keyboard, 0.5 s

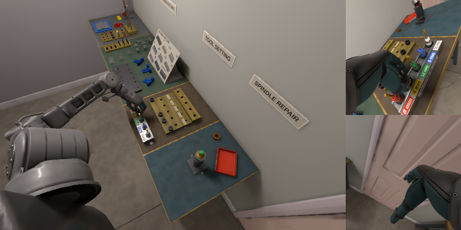R 345 298 -346, 0 100 0, 89 0 45, 96, tips 15 -12 123, 21 106 124, 4 106 125, -13 107 122. L -198 715 514, 0 100 0, -99 0 13, 28, tips 14 -25 124, 25 -69 126, 5 -68 125, -10 -42 56. Base. Head 63 56. Camera 782, 0 83 56, 100 0 0

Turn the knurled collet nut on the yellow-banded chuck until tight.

L> q55 index -1 1 0 middle 1 -1 0 ring 0 1 8
